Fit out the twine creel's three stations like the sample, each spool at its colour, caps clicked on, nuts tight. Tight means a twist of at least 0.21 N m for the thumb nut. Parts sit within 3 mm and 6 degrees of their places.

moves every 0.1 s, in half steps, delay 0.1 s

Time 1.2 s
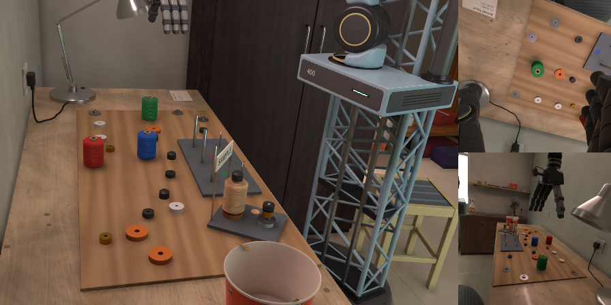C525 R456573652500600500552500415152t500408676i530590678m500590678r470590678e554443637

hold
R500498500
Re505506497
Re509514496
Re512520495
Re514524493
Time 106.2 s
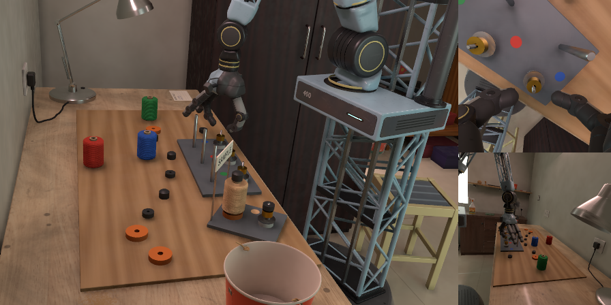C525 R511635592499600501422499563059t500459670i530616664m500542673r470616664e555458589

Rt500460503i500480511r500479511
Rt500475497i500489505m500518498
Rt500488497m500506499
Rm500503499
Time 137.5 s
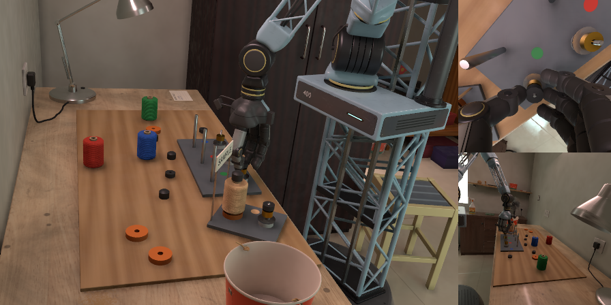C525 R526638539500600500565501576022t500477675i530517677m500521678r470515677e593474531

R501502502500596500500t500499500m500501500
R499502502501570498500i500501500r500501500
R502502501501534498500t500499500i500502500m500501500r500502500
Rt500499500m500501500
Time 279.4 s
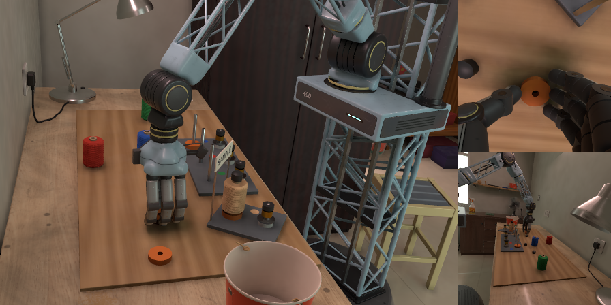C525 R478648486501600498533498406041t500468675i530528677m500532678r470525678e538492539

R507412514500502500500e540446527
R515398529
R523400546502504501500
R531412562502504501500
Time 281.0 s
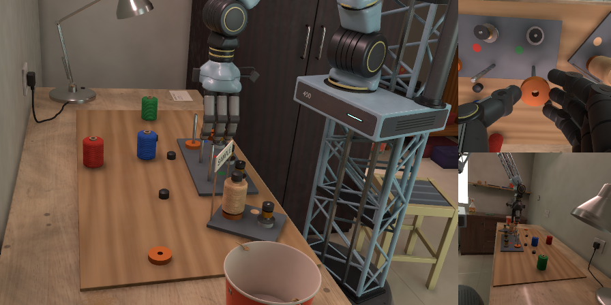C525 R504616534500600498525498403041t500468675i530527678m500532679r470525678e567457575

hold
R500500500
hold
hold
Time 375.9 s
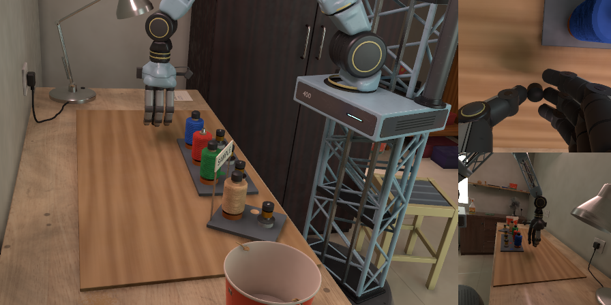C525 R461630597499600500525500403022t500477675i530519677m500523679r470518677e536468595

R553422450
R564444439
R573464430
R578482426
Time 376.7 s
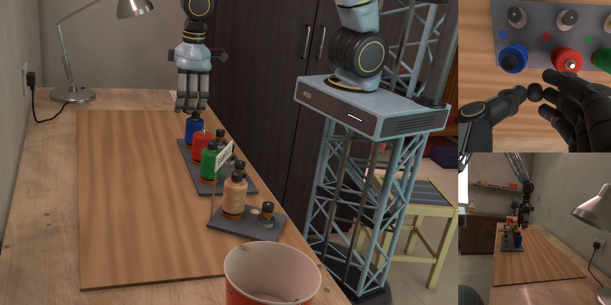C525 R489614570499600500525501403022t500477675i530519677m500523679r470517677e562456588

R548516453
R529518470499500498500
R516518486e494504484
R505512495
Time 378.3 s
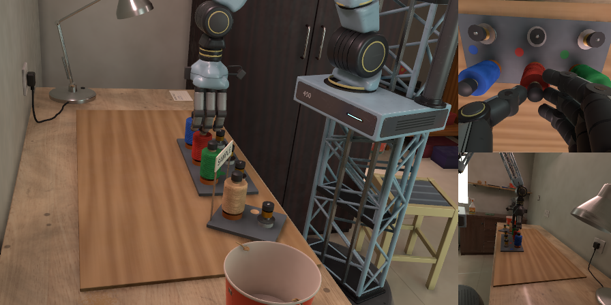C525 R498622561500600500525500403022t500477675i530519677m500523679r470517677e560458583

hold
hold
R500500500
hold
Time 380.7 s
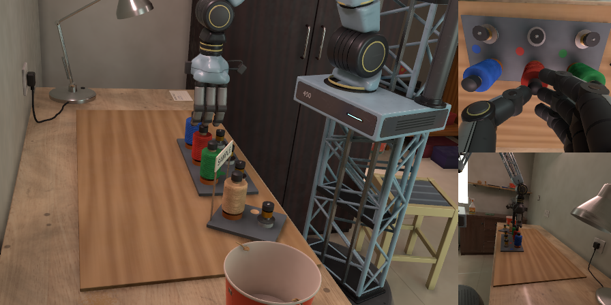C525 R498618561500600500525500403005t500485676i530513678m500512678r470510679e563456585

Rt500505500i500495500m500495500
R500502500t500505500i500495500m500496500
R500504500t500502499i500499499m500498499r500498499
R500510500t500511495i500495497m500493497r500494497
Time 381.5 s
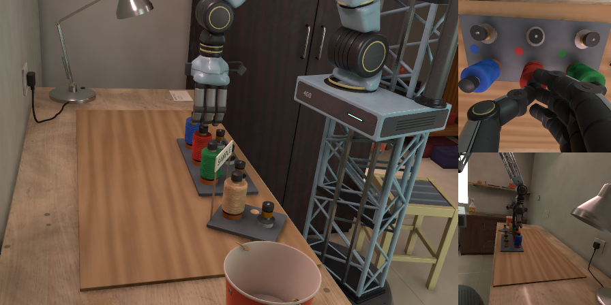C525 R498619560500600500525500403000t500490675i530506677m500509677r470504677e562456584

R499522504r500498500
hold
hold
R499516502
R499510502m500497501
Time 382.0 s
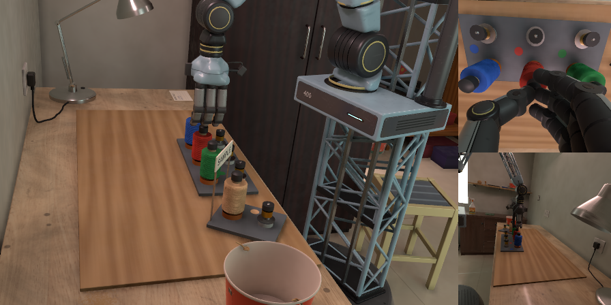C525 R498619560500600499525499403000t500489675i530506677m500508676r470502677e562456584

R499504504t500499500i500504501m500502502r500506501
R499500504t500490500i500513501m500510501r500515501
R499500502t500484500i500517501m500516501r500517500
Ri500515500m500513500r500518500
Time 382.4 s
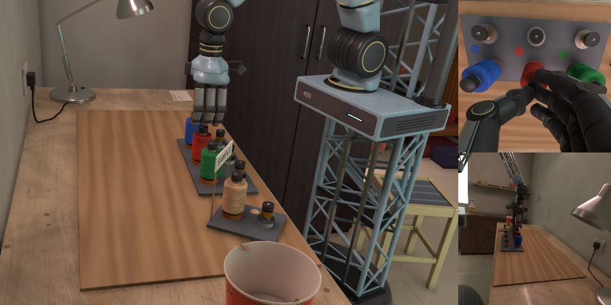C525 R498618561500600500525500403004t500485675i530513678m500512677r470510678e563456585

Ri500509500m500510500
R500504500
R500508500
R500514500
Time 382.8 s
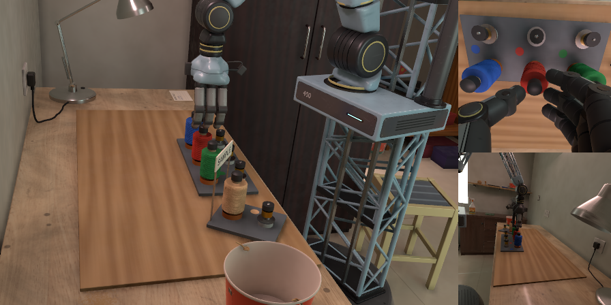C525 R498619561500600500525500403027t500474675i530525678m500524678r470524678e563456584

R500516500
R500518500t500501500i500499500m500499500r500499500
R500514500t500504500i500496500m500496500r500496500
R499510502
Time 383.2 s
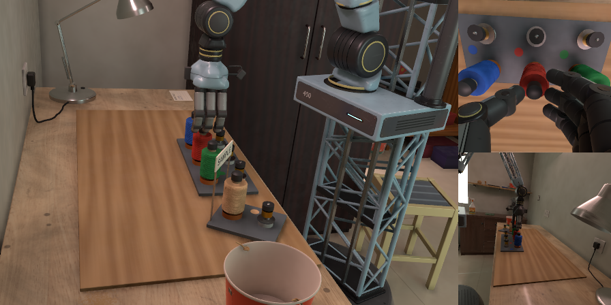C525 R498622561500600500525500403028t500474675i530525678m500525678r470525678e559458583

Rt500504500i500496500m500496500r500496500
R500502500t500499500i500500501m500501500r500500501
Rt500502500i500500499m500499500r500501500
Rt500503499i500499500r500500499
Rt500504499i500498499m500497499r500498499
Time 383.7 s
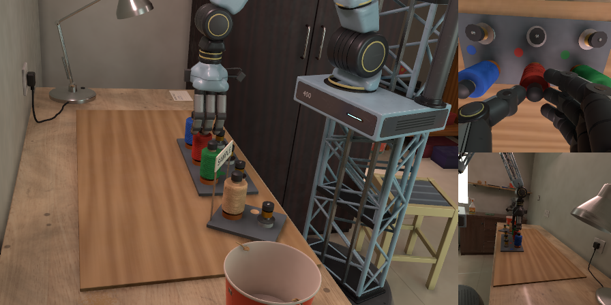C525 R498623561500600500525500403024t500476676i530520678m500523678r470521677e559458583

Rt500504499
hold
R500498500
R500496500
R500494500
hold
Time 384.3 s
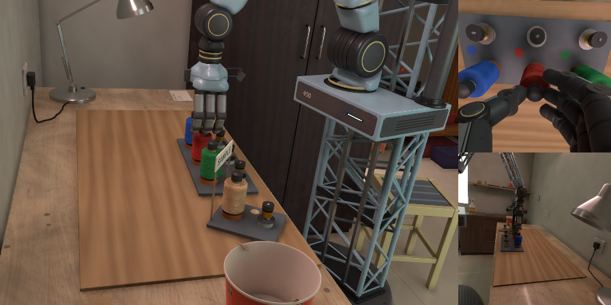C525 R498623561500600500525500403023t500476676i530520677m500523678r470520677e559458583

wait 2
R501500498t500503499m500498500
Rt500501500m500499500
Rt500499500m500501500
R500500500i500501500r500501500
Rt500499500i500502500m500502500r500502500
Rt500499500
Rt500498500i500502500r500502500
R500498500
R500492500i500502500
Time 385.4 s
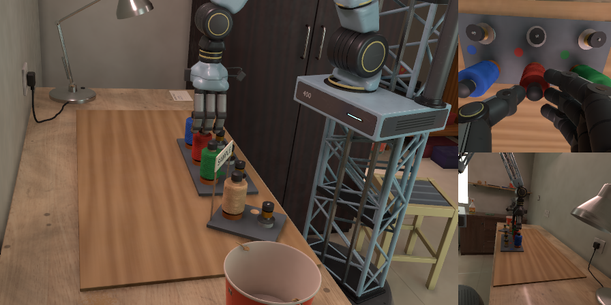C525 R498622561500600500525500403027t500474676i530522677m500525678r470522677e559458583

R500478500r500502501
R500460500t500499500i500503501m500501500r500503501
R500442500t500495500i500506501m500505500r500507501
R500428500t500492500i500509501m500508500r500509500
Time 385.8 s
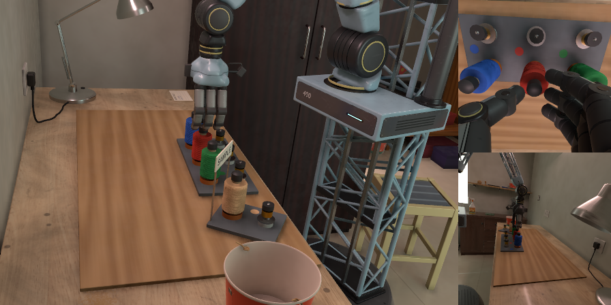C525 R498617561500600500525500403029t500473676i530524678m500525678r470524678e565455586

R499422502t500489500i500511500m500511500r500511500
R502422501t500488500i500512500m500511500r500512500
R500430500t500488500i500512500m500512500r500512500
R500442500t500489500i500511500m500510500r500511500
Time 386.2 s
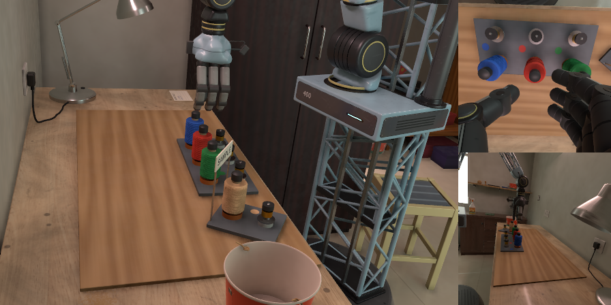C525 R498603561500600500525500403049t500463676i530535678m500535678r470535678e574451591

R500460500
R500478500
R498490499
hold
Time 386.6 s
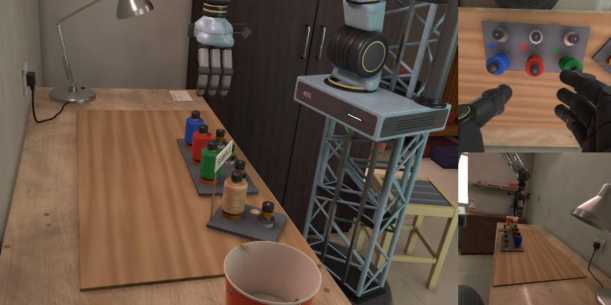C525 R498593561500600500525500403069t500453676i530545678m500545678r470545678e580450595

R500500500
hold
hold
hold
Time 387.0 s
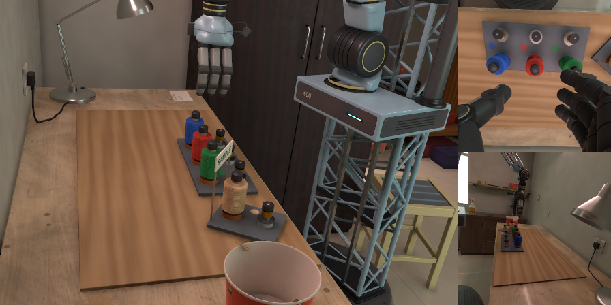C525 R498593561500600500525500403069t500453676i530545678m500545678r470545678e580450595

hold
hold
hold
hold
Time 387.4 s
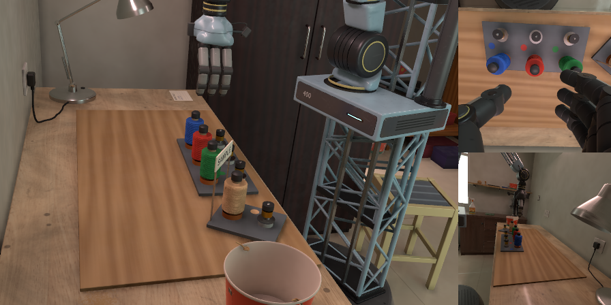C525 R498593561500600500525500403069t500453676i530545678m500545678r470545678e580450595

done
